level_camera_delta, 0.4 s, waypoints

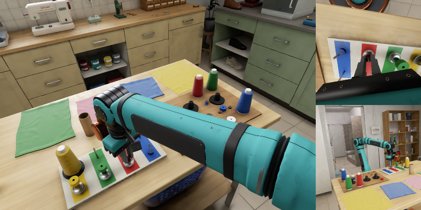R -130 524 385, 0 100 0, -63 0 -77, 15. Camera 579, -3 63 78, 100 6 0

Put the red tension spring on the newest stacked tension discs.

R500501500500500500525
